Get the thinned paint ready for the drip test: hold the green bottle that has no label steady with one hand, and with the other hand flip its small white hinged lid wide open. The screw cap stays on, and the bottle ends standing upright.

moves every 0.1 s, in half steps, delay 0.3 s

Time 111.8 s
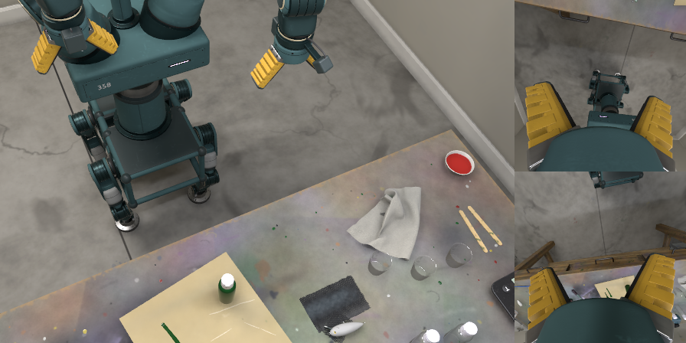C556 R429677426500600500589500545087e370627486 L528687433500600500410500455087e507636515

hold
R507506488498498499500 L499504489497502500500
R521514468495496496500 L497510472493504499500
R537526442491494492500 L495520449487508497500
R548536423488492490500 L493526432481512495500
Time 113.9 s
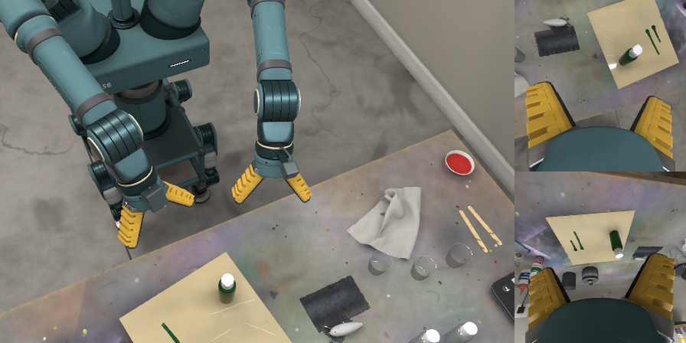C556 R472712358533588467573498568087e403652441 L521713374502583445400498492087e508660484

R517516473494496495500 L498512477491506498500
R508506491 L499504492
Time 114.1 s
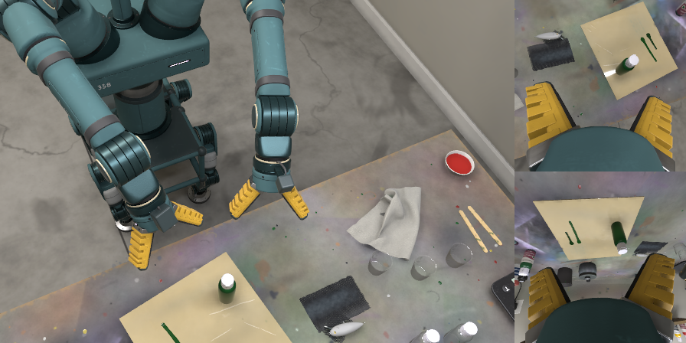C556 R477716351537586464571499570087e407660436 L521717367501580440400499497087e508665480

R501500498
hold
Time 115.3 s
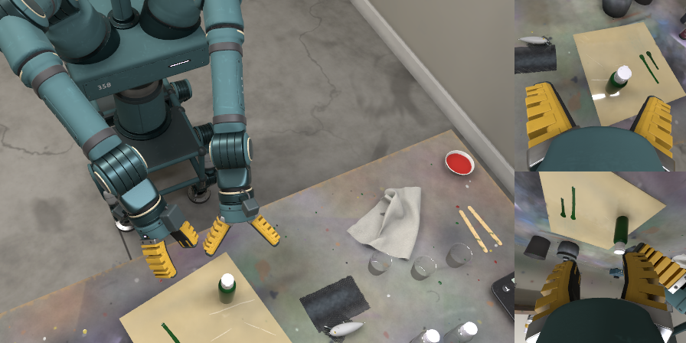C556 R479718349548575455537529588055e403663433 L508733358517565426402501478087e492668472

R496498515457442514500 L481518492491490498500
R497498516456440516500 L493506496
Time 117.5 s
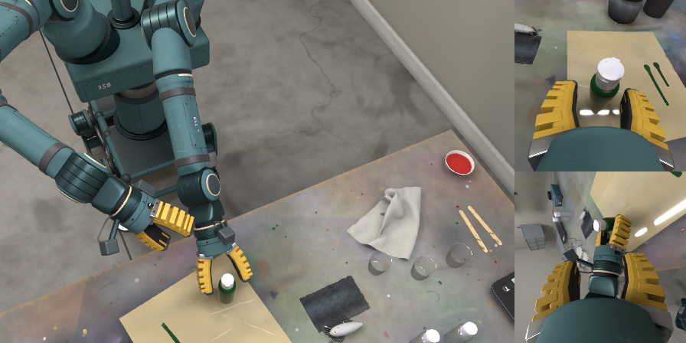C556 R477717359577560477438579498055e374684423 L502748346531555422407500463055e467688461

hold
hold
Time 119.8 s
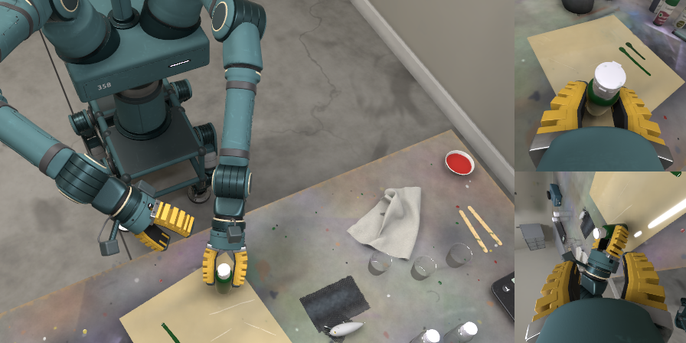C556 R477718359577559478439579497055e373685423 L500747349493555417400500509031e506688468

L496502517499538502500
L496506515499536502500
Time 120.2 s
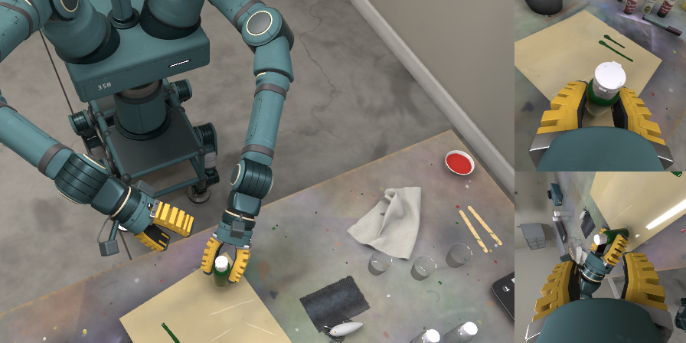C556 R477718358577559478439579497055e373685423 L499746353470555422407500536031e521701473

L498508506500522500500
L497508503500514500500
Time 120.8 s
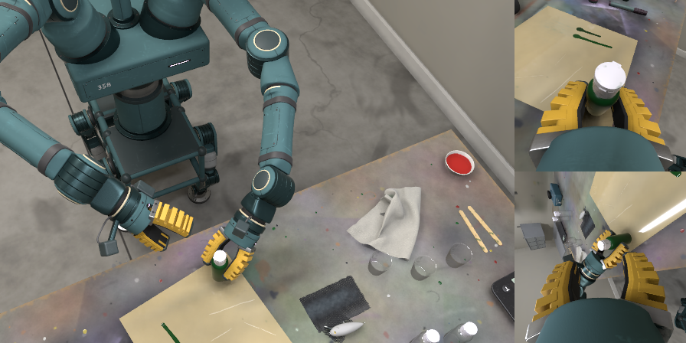C556 R477718358577559478439579497055e373685423 L498748356448554434421500561031e521714472

hold
L500500500500500500540
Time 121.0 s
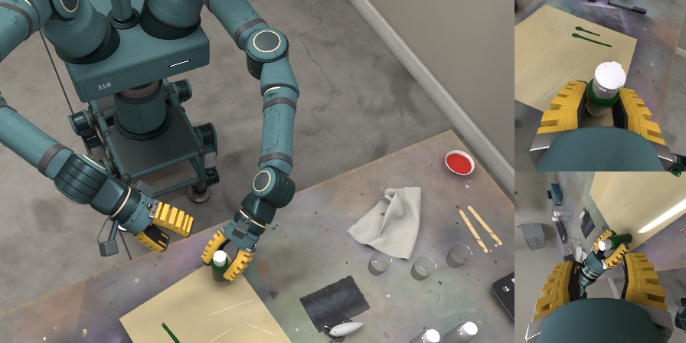C556 R477718359577559478439579497055e373685423 L498749356448554434422500562031e521714472

L500500500500500500540
L500500500500500500540
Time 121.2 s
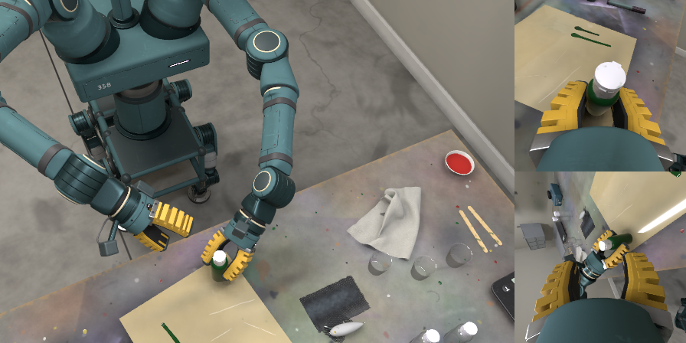C556 R477718358577559478439579497055e373685423 L498749356448554434422500562031e521714472

L500500500500500500540
L500500500500500500534
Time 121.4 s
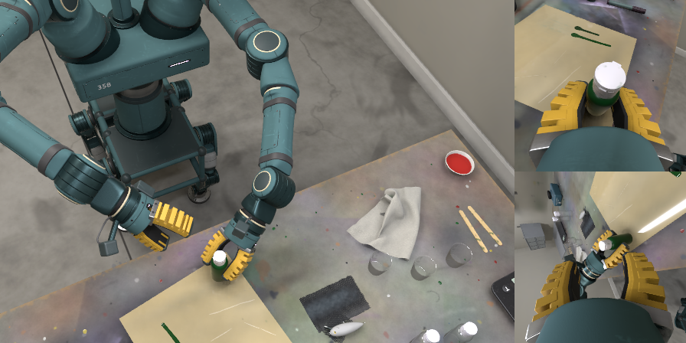C556 R477718358577559478439579497055e373685423 L498749356448554434422500562031e521714472

hold
hold
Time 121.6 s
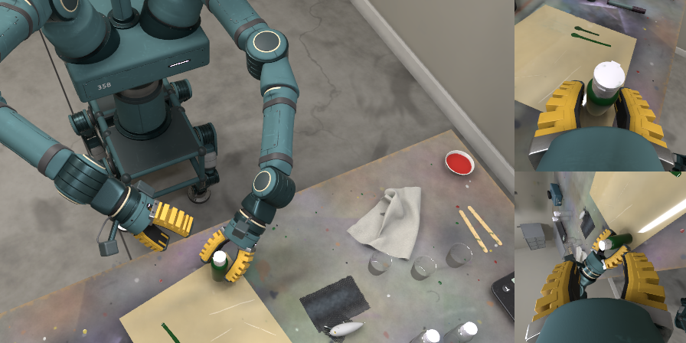C556 R477718358577559478439579497055e373685423 L498749356448554434422500562053e521714472

hold
hold
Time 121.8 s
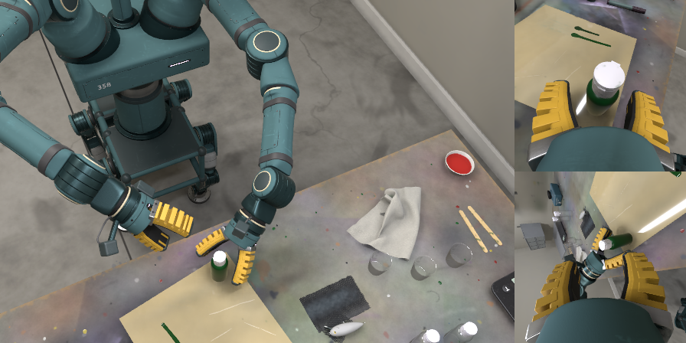C556 R477718359577559478439579497055e373685423 L498749356448554434422500562069e521714472

hold
L500498497500494500500
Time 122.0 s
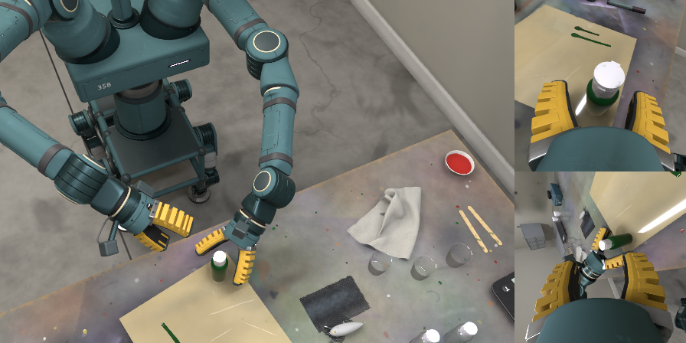C556 R477718358577559478439579497055e373685423 L498749356448554434422500562079e521714472

L500496497501482498500
L498492499501468498500
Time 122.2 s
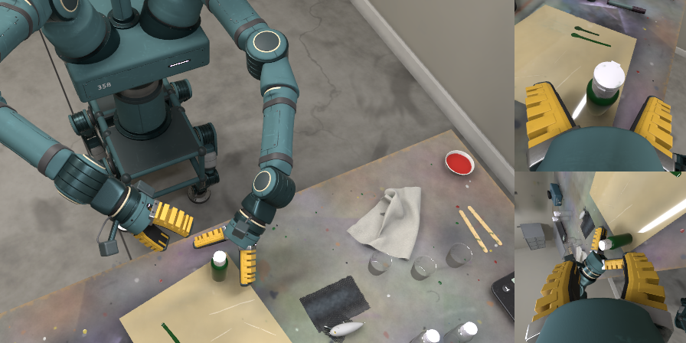C556 R477718359577559478439579497055e373685423 L498749356448554434422500562087e521714472

L499490502500454500500
L499494502500452500500
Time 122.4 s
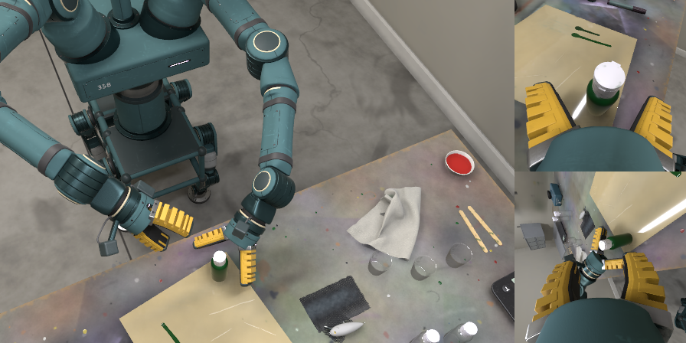C556 R477718358577559478439579497055e373685423 L498749356449554434421500561087e521714473

L499498502500460500500
L498500499500466500500
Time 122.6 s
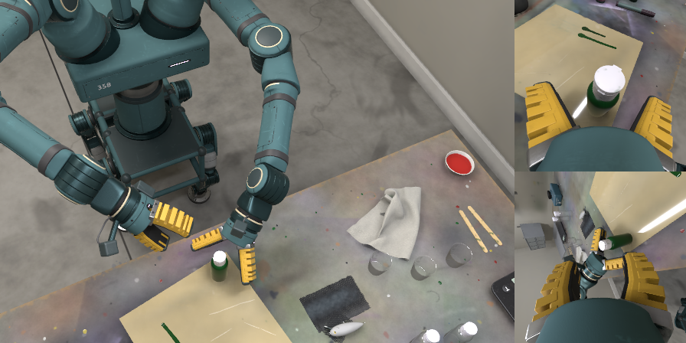C556 R477718358577559478439579497055e373685423 L498748356456555429415500552087e523710474

L500502500500468500500
L500502500500468500500
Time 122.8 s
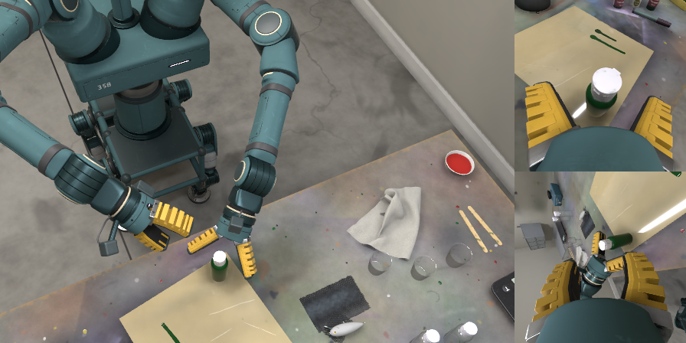C556 R477718359577559478439579497055e373685423 L498748356470555422407500536087e523699475

L502504501502468501500
L501504498501468498500
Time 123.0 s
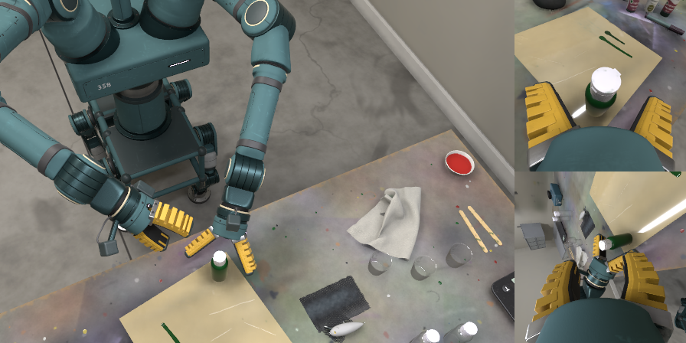C556 R477718358577559478439579497055e373685423 L498748356479555419403500525087e518690474

L503504500501468498500
L501504498501470498500
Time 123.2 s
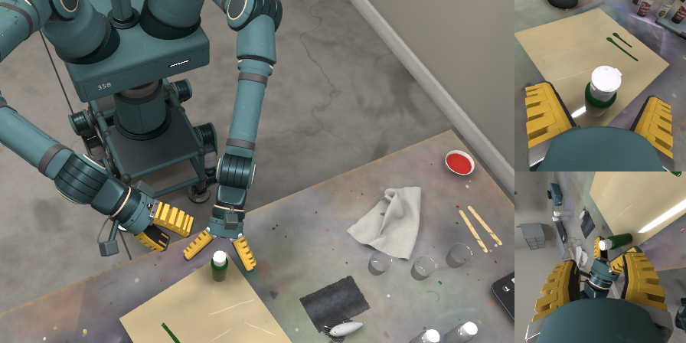C556 R477718359577559478439579497055e373685423 L498748356488554417401500514087e508682471

L498506499501474498500
L498504499501484498500
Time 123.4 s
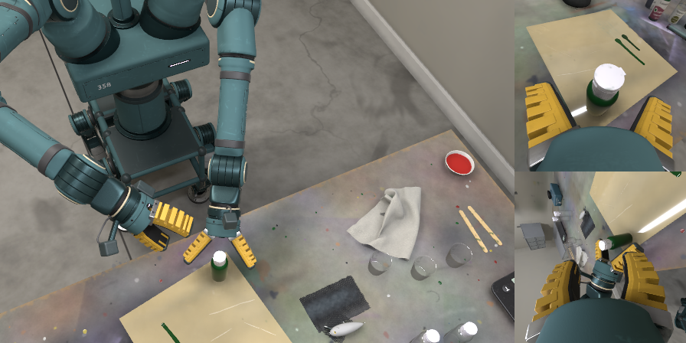C556 R477718358577559478439579497055e373685423 L498748356498555416400499502087e497677469

hold
L500504500
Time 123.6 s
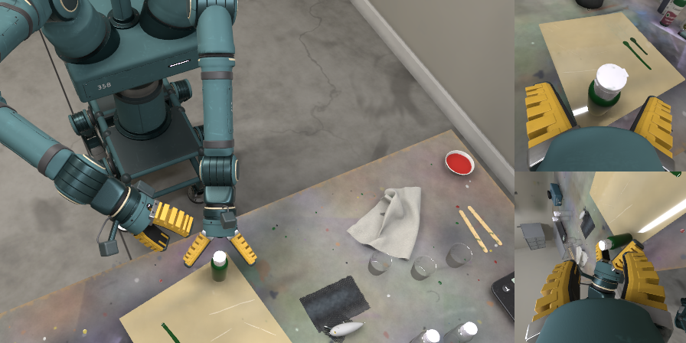C556 R477718359577559478439579497055e373685423 L499748356507555416400499492087e486675467

R502500501 L497504500500500500500
hold
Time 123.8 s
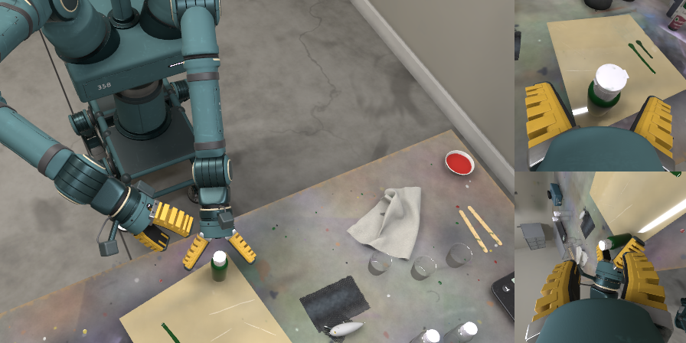C556 R477718358577559478439579497055e373685423 L498749356512554417401500485087e480675466

hold
L500500500500500500460
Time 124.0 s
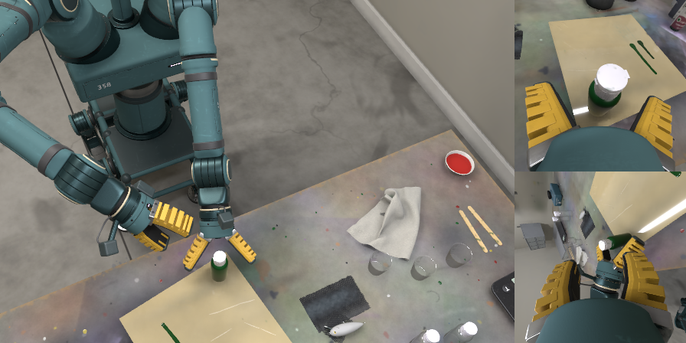C556 R477718359577559478439579497055e373685423 L499749356513555417401500485087e479675466

L500500500500500500460
L500500500500500500460
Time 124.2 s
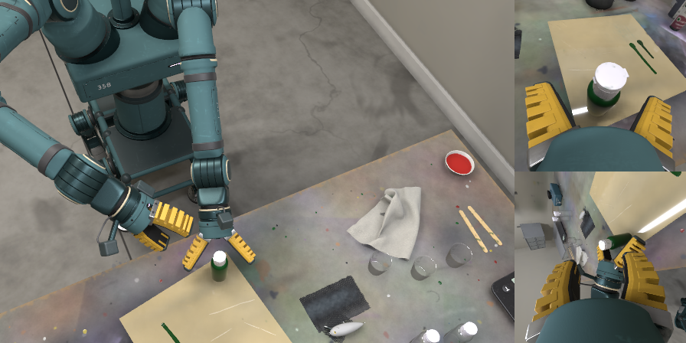C556 R477718359577559478439579497055e373685423 L498749356513554417401500485087e479675466

hold
L500500500500500500460
L500500500500500500460
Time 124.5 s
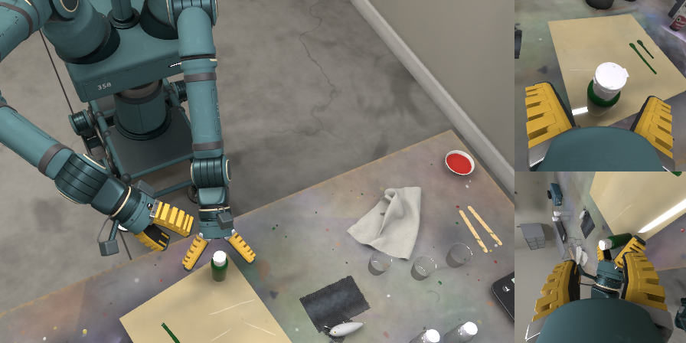C556 R477718359577559478439579497055e373685423 L498749356513554417401500485087e479675466

L500500500500500500466
hold
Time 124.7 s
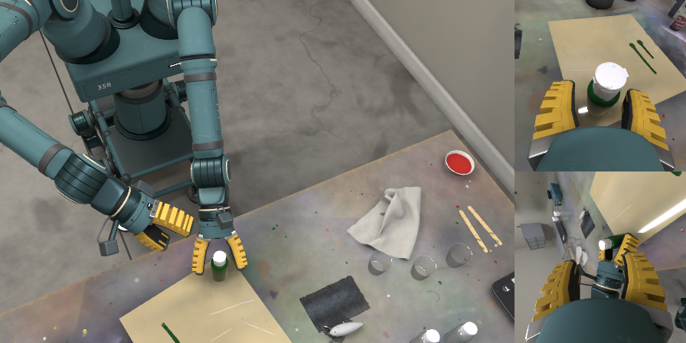C556 R477718359577559478439579497055e373685423 L498749356513554417401500485050e479675466

R504502498 L498502499500502500500
R521508496 L498498499500510500500
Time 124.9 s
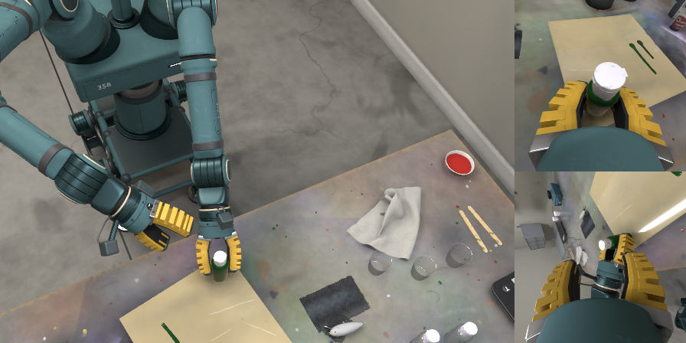C556 R477718359577559478439579497055e373685423 L498749356513554417401500485032e479675466

R539514496 L500496500502520501500
R555520493 L503498500502528501500
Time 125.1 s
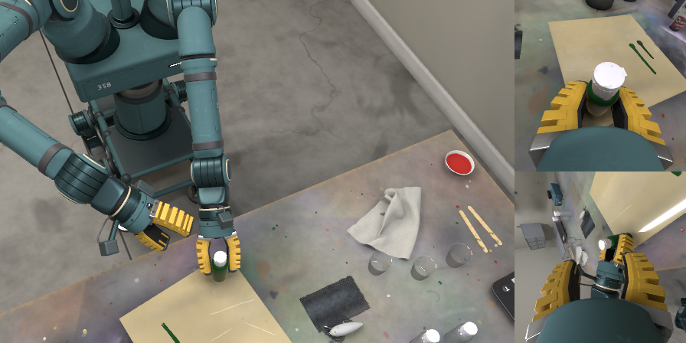C556 R477718359577559478439579497055e373685423 L498749356513554417401500485031e479675466

R560520490 L500500500500534500500
R555522486 L500500500499534502500
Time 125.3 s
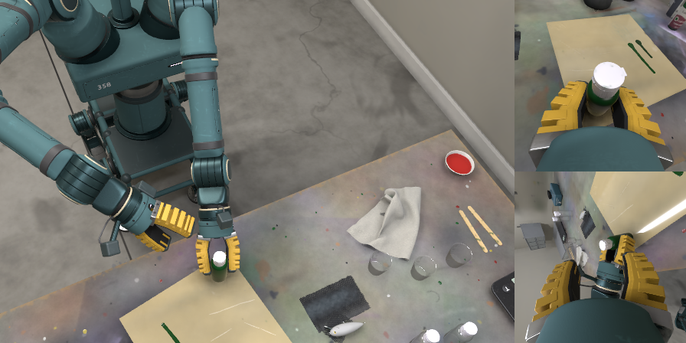C556 R478718358577559478439579497055e375685422 L498749356511554417401500488031e481675466

R544518484 L501502498499530502500
R529514487 L504502498497524500500
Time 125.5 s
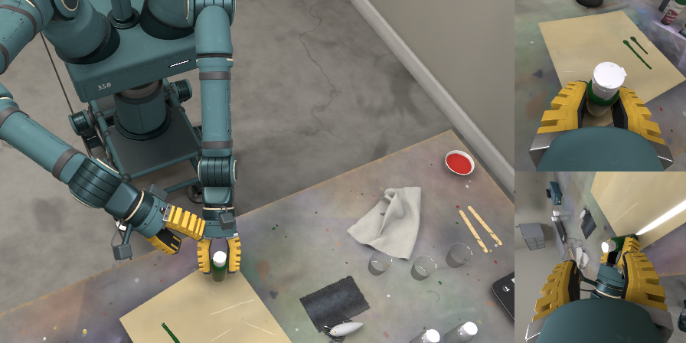C556 R484720358577559478439579497055e380687421 L498749356503555417400500497031e491676467

R512508492
L503502500500504500500
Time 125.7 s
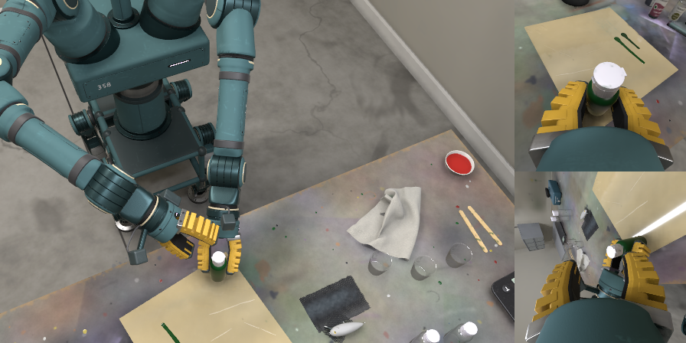C556 R490722356577559478439579497055e386689420 L498749356493555417400500509031e503680470

hold
hold
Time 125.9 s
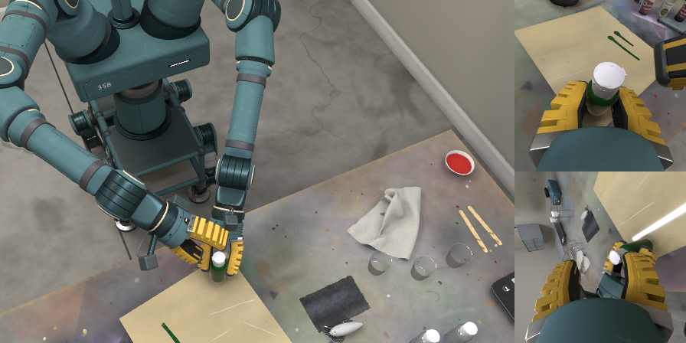C556 R493724355577559478439579497055e390691420 L498749356485555418402500518031e512685472

R512516502
R522532502
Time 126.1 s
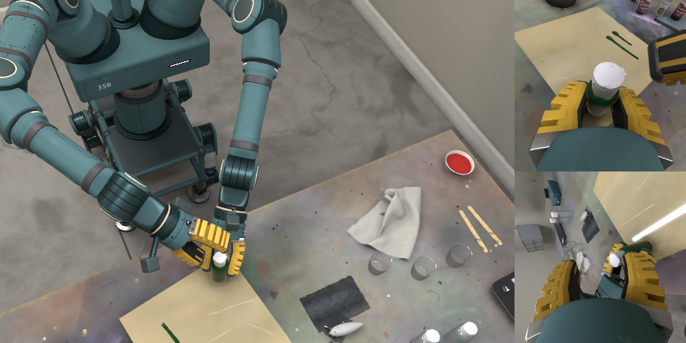C556 R494725354577559478439579497055e391692419 L498749356484554418402500519031e514687472

R526530503
R523512501 L500502500
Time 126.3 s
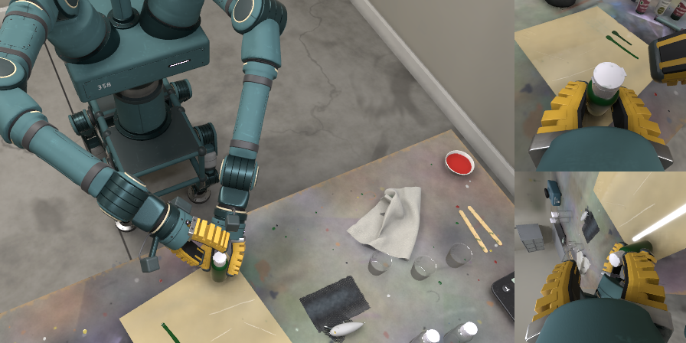C556 R494724355577559478439579497055e391692419 L498749356484555418402500519031e514687473

R517502501
R512496502
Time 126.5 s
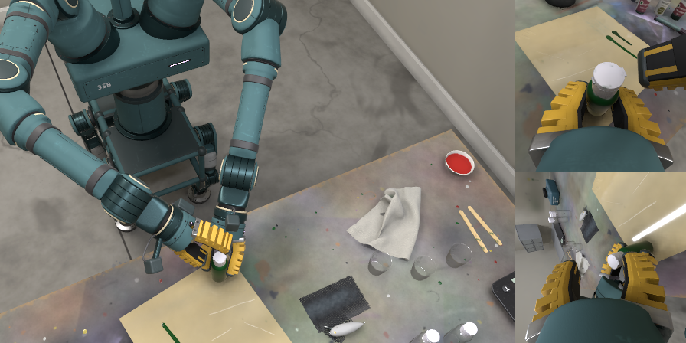C556 R496728355577559478439579497055e392693419 L498749356484555418402500519031e514687472

R509492502
R506488502
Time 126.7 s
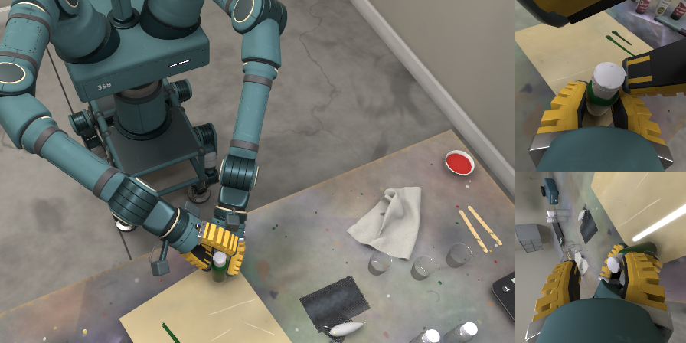C556 R498729355577559478439579497055e395695419 L498749356484555418402500519031e514687472

R504484501
R504480501
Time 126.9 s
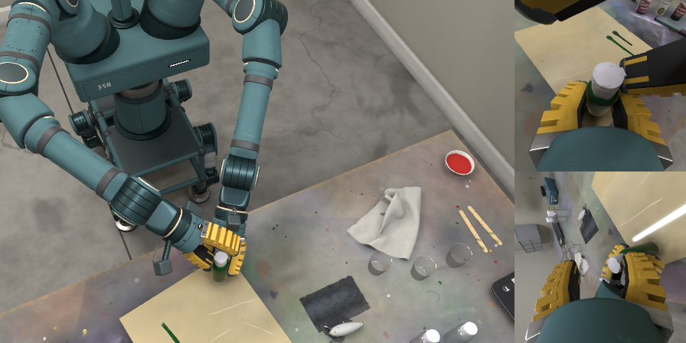C556 R499729355577560478438579497056e396694419 L499749356484554418402500519031e514687473

R507478501
R512480502
